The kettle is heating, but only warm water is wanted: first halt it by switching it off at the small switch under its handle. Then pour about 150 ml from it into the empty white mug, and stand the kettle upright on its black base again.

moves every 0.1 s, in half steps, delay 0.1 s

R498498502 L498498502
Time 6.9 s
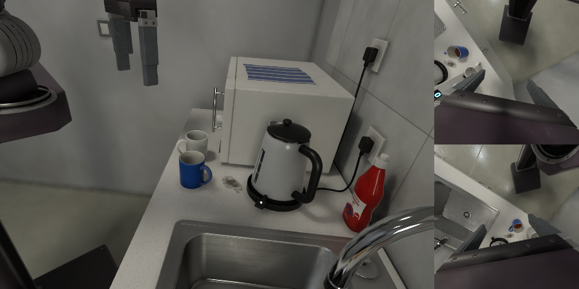C530 R464534371500600500435500576110e402452374 L438543462500600500435500576110e375463452

R498504502 L498504500
R498516500e500518500 L498516500e500516500
R496532500e498534500 L496532500e498534500
R496544502e498544500 L498546502e500544500
R498550502e500542500 L498550502e502544500
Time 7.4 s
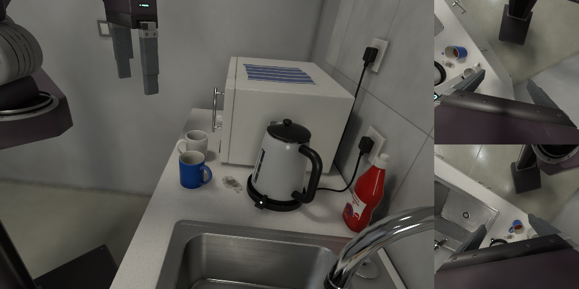C530 R464541371500600500435500576110e402458374 L437550461500600500435500576110e376469452

R498546502e502542500 L498548502e500542500
R498542500e500542500 L498542502e500542500
R498538500e498542500 L496540500e498542500
R498538500e498542500 L496540500e498542500
R498536502e498542500 L498536500e498542500
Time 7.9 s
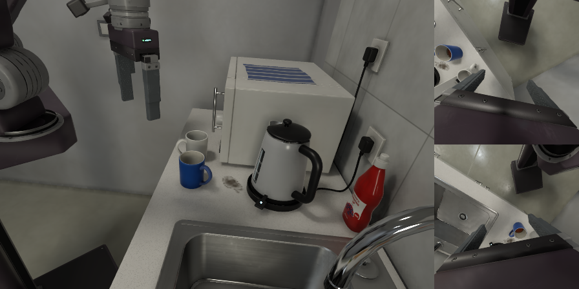C530 R464553371500600500435500576110e402469374 L437562461500600500435500576110e376481452

R498526502e496542500 L498526502e498540500
R498512502 L498512502
hold
R496498500
hold
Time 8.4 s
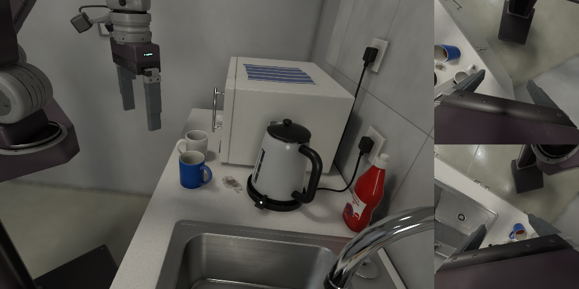C530 R464557371500600500435500576110e402475374 L438566462500600500435500576110e376486452

hold
R508508500502498498497
R522518497506498494488
R542532494511496491500
R559544491515492487490
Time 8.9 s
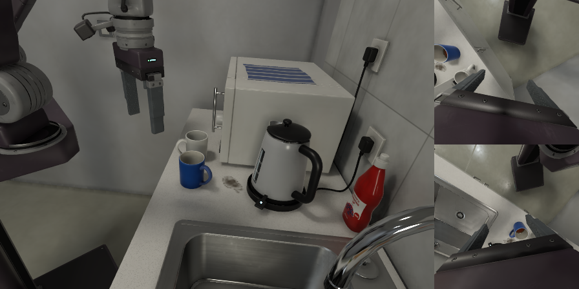C530 R469560371503600504434499575098e406475374 L437566462500600500435500576110e376486452

R569552492517490485500
R571554490517492483490
R571552490517492481500
R573552492517492481490
R573552492517492481500
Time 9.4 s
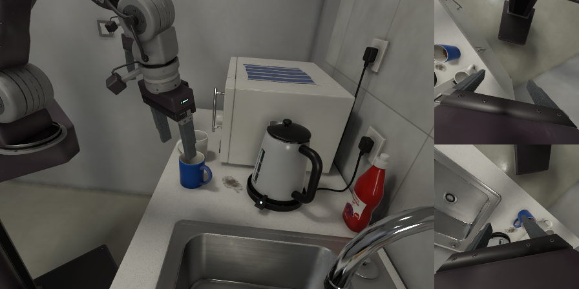C530 R488575368515597521428496569068e423479368 L438566462500600500435500576110e376486452

R571552492517492481489
R571552492517492481500
R571552492517492483490
R571552492519492483500
R571552492519492481500
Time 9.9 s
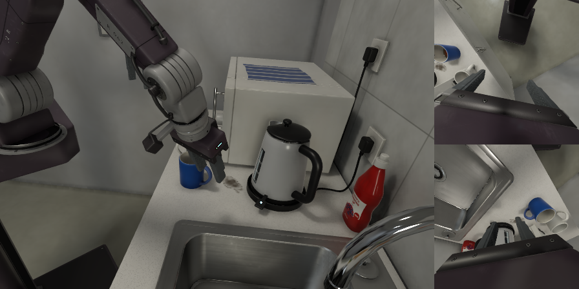C530 R507590366526589538422496562047e441491358 L438566462500600500435500576110e375486452

R570552494517492481500
R568552496517492483500
R568550498517492483500
R566550498515494483500
R562550501515494485500
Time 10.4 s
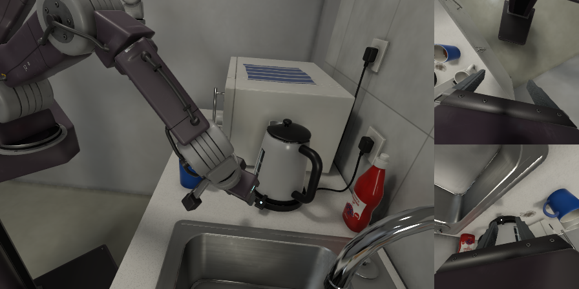C530 R526604365534577554417498555047e456513349 L438566462500600500435500576110e375486452

R554546507513494487500
R539536510509498488500
R523522511504500492500
R508510506
hold
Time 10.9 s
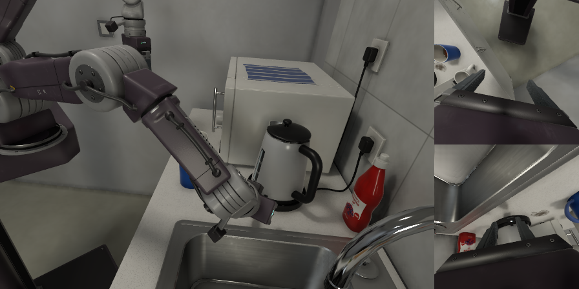C530 R535613367537571560415500553047e462528346 L438566462500600500435500576110e375486452

R498496500
hold
R498498504
R497500516500502500500
R498504530500506500500
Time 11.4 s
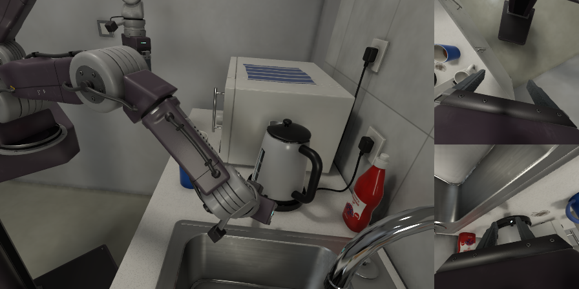C530 R535613368538571560416500554047e462527347 L438566462500600500435500576110e375486452

R504518542500506500500
R509530549500504500500
R514532541
R514528529500502500500
R509518519
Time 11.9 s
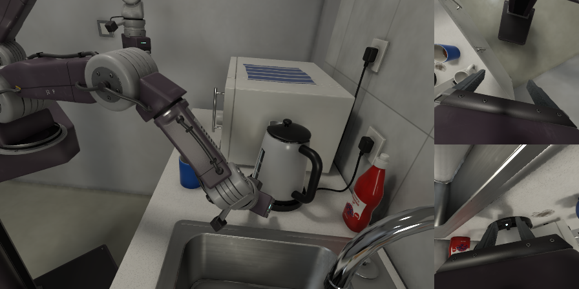C530 R538621378540571558417500556047e465531353 L438566462500600500435500576110e375486452

R503508510
hold
R498498502
hold
R498498500500500498460
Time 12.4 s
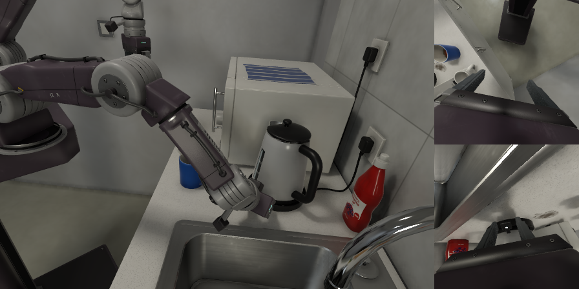C530 R539622380540571558418500557047e465532354 L438566462500600500435500576110e375486452

R498498500500500498460
R496498500500500500460
R496496500500500500461
hold
hold
R496496500496500504500
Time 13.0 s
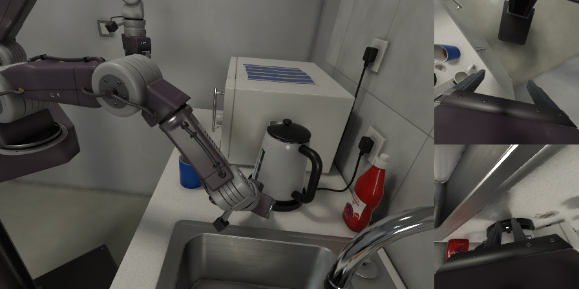C530 R539622379540570558418500557025e465532354 L438566462500600500435500576110e375486452

R494494500490500507500
R494492500483500511500
R494490500481498513500
R494490500481498513500
R494490500483498511500
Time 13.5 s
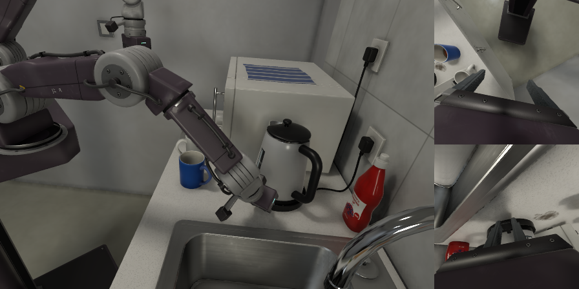C530 R539621379533581548418499557025e466528359 L438566462500600500435500576110e375486452

R496492500488498505500
hold
hold
L496498500
hold
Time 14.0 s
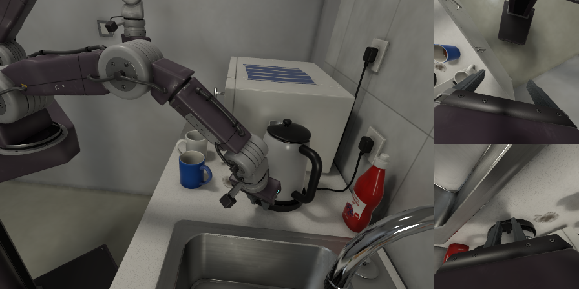C530 R539620379529586542418500557025e466527361 L438566462500600500435500576110e375486452

R496496500500500500527
hold
hold
hold
R496494498 L502502500500502498500
R494486496 L512508499500504494500
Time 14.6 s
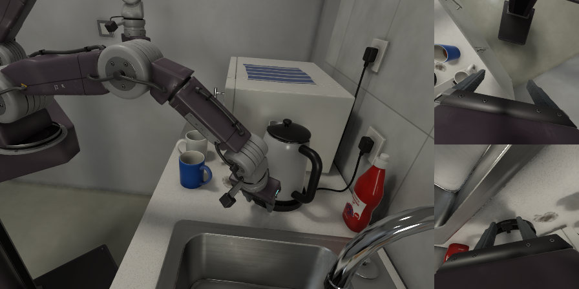C530 R539620379529586542418500557052e466527360 L438566462500600500435500576110e376486452

R492474492 L526520495501508486500
R491458485500502498500 L542532492503512480500
R493448482500506498500 L555540489503514474500
R501442482500510498500 L559542485504516472500
R507444484502514496500 L559542485506518470500
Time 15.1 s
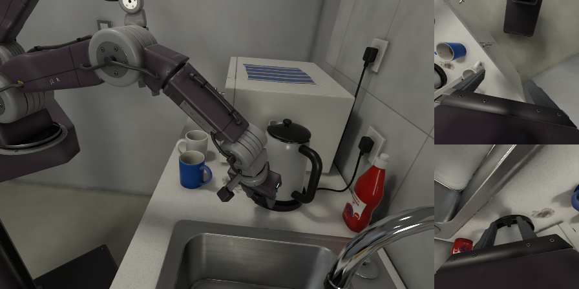C530 R538611375532585541420501560052e462518359 L449574460516599501444508582110e378487451

R513448489502516496500 L559542485508518470500
R517452491500518496500 L555540483508518470500
R520452493500518496500 L551538481508518468500
R520454495500518494500 L545538480508518468500
R520456495502518494500 L539536478508518470500
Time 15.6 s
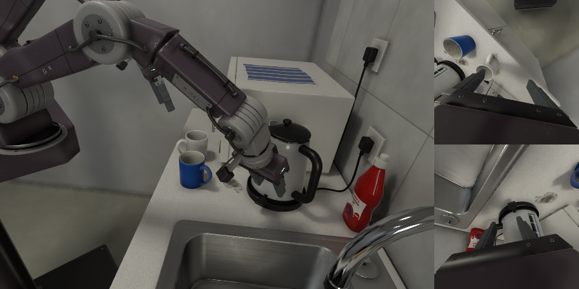C530 R543598372541584536430503572052e459511360 L464585455541591503461515591110e382490449

R522458495502518494500 L535536478510518470500
R522460495500518496500 L531534480512518471500
R522460495500518496500 L523532477512518471500
R524460495500520494500 L515530477512518471500
R524460497502520494500 L509528478514516471500
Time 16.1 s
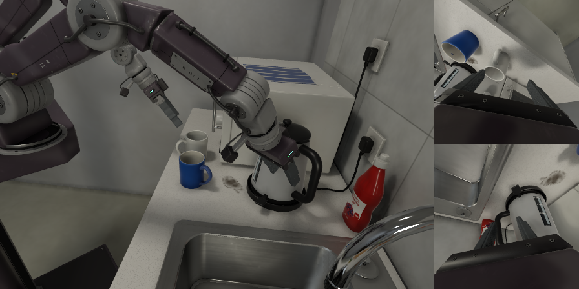C530 R549587371550581529444505583052e457507363 L473595449563578502481513597110e388495447

R526462497502518494500 L505526478514516471500
R530472498500518496500 L499526480514516473500
R534486500500516496500 L497526480515514475500
R530498504500512496500 L501524484513512479500
R520504503 L505520490509508486500
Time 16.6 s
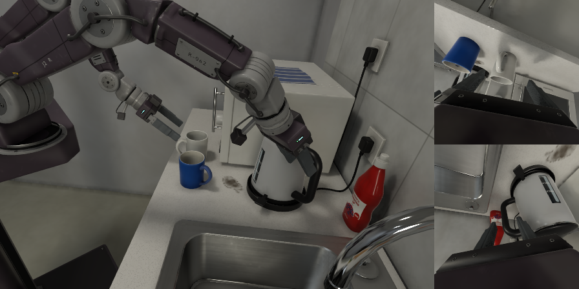C530 R558581370557579521458506591052e459509365 L474603444580560501497503600110e396504444

R510504505500502498500 L504512494504504492500
R502502502 L502504498
hold
hold
hold
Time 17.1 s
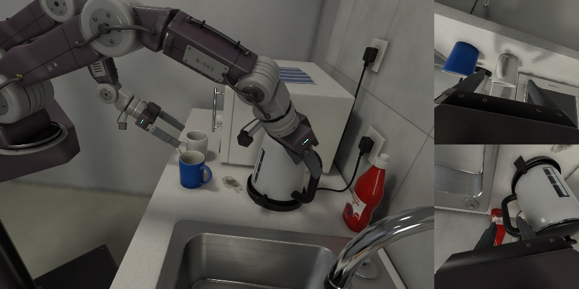C530 R561582371558579520460506591052e460511366 L476606443583556501499500600110e398507443

hold
R494496500 L496496500
R494494500
hold
hold
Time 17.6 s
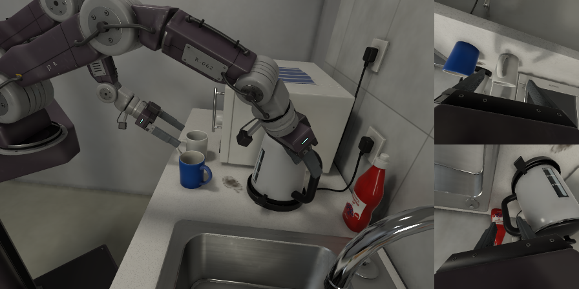C530 R560582371559578520460506591052e459510366 L475605443583556501499500600110e397507443

hold
R496498502
R500502502 L504502500
R508510504 L514508501
R516522507500500498500 L528516502
R524530507 L542524500
R528534510502500498500 L548528501
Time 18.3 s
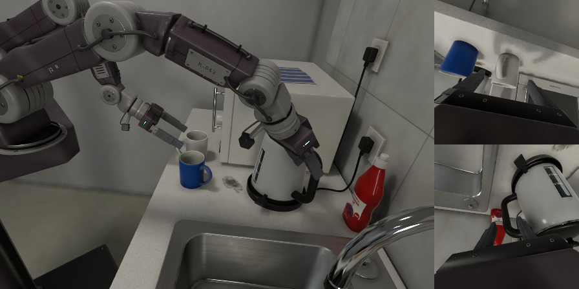C530 R563586372559578521460506591052e463516366 L480608443583556501499500600110e400512443

R528534510 L546530501
R522528509500500498500 L540526500
R518522507 L532522502
R512516507 L522514501
R506510504 L512508501
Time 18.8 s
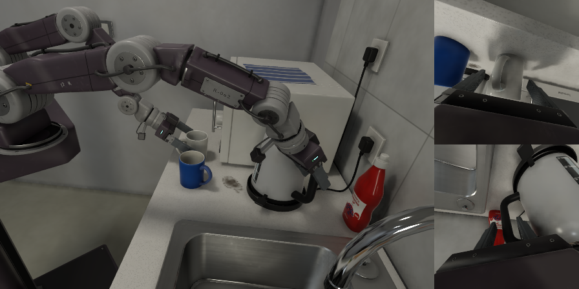C530 R570594374559578521460506591052e467529367 L492616443583556501499500600110e405522444

R502504502 L506504500
hold
hold
hold
R494496500500500500460 L496496500500500500460
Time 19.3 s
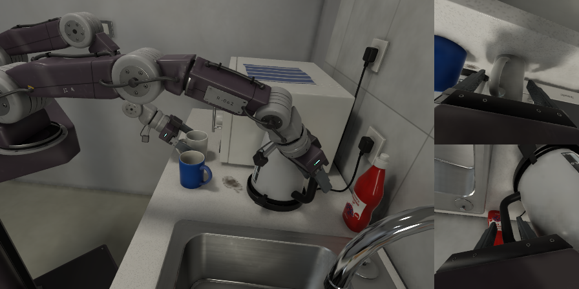C530 R571595374559578521460506591052e468531367 L494617443583556501499500600110e405523444

R494496500500500500460 L498498500500500500460
R496498500500500500460 L498498500500500500460
R496498500500500498478 L496498502500500500460
L496498502500500500490
L498498500500500500490
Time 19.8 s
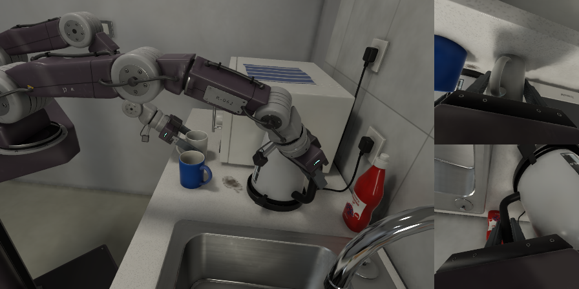C530 R571595374560577521460506591023e468531367 L494617443583556501499500600078e405523444

R496498500500500500500 L498498500500500500490
hold
hold
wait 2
R496496502 L496496500
R496494502498500498500 L496490500
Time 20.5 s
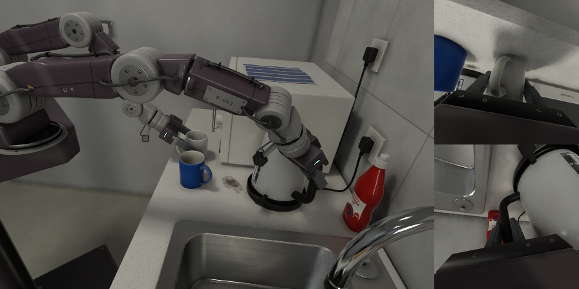C530 R571595374560577521460506591023e468531367 L494617443583556501499500600078e405523444

R494488506494500498500 L498480500
R491478510490500495500 L496470500
R487466515484500491500 L490460499498502498500
R485456519481500489500 L482452495498506498500
R487440515478500491500 L467450488500512500500
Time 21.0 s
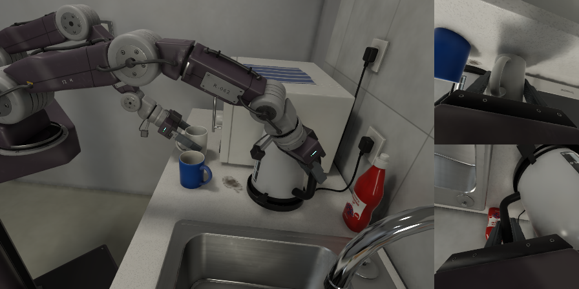C530 R570590377564576514461516591023e465520371 L492609442583556499501500600078e402516444

R492424504480498493500 L455454479500518500500
R491406489484498491500 L447460473500522498500
R479396483488500493500 L444466469500524498500
R463390482488500493500 L444466467500526500500
R449396485488498493500 L452464471500528500500
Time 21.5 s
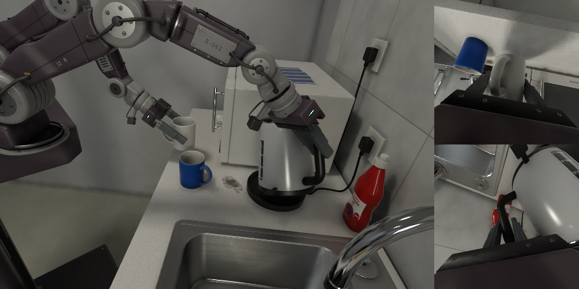C530 R567569375570571499462538584027e456504375 L480600435581556483521500598078e395504447

R441406489488498493500 L467458474500528500500
R438416491488498493500 L485454475500528500500
R434422492488498493500 L505450478500526500500
R430424496488498493500 L521446483498524498500
R424428504488498493500 L527448483498522498500
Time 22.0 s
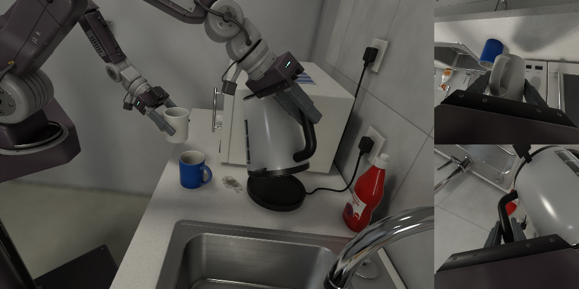C530 R552549372576564491463554576025e438487376 L479588429574556463544500590078e390498451

R419432510486498493500 L525454483500522498500
R419436518486498493500 L519462481500522498500
R421442522486496491500 L513470479500522498500
R420446526486494491500 L505480482500518500500
R418448525486492493500 L499488488500512500500
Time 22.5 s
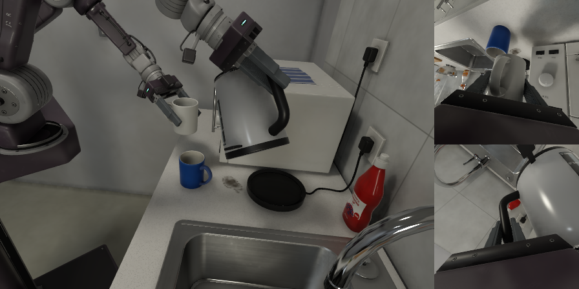C530 R533534377582555485466569564023e416477377 L485580424566556450561500580078e391500452

R418452527486490491500
R422462528487488489500
R438476527487490489500
R459492524488496491500
R477498519492498494500
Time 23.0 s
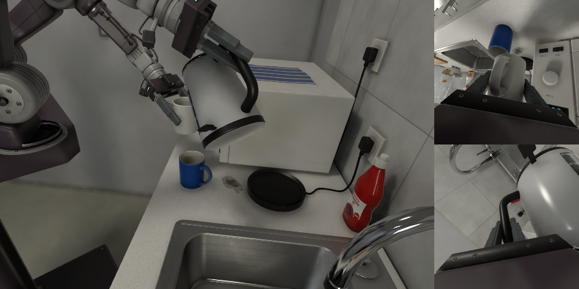C530 R517527384589544485468581550023e400475375 L485579423565556448562500578078e392500453

R487500511496498498500
R490496501498500500500
R490492499
hold
hold
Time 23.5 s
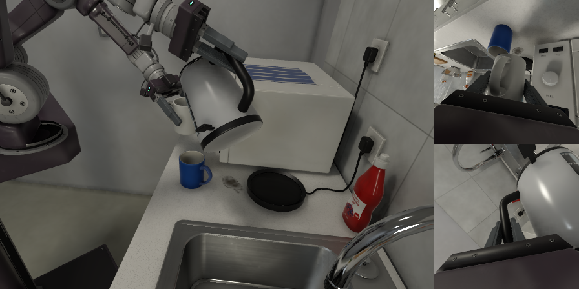C530 R516528385589543485469582547023e399475375 L485579423565556448562500578078e392500453

hold
hold
hold
L492496500
hold
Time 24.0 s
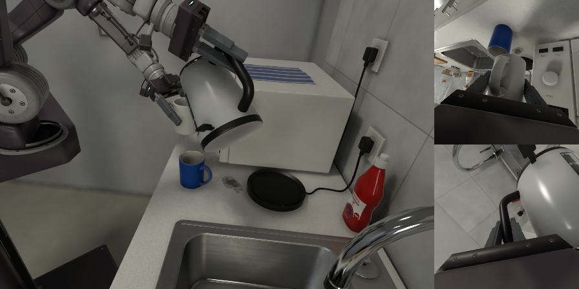C530 R516528385589543485469582547023e399475375 L485580423565556448562500578078e392500453

hold
hold
hold
R490490505498500496500
R483486511492500494500
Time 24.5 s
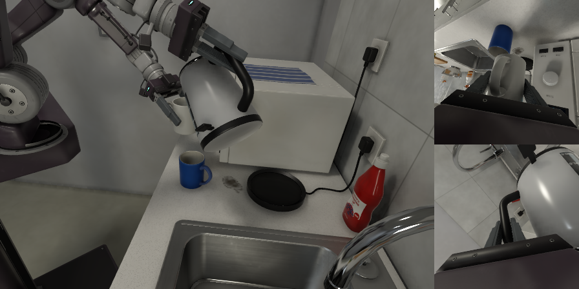C530 R516528385590541484470583547023e399475375 L485579423565556448562500578078e392500452

R479482517486498493500 L494496502
R477482521484498491500
R477476523485498487500
R477480525485496489500
R479480521486496491500
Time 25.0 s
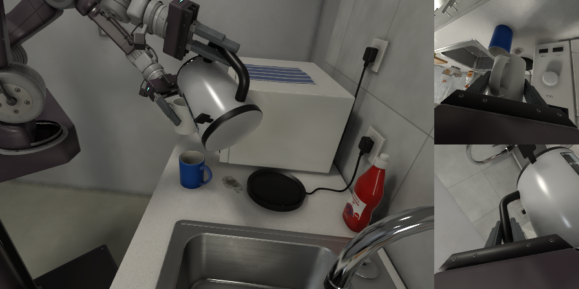C530 R512524391593530480478592533023e399475375 L485579423565556448562500578078e392500453

R481482517488498493500
hold
R494490504498500496500
R494492500
hold
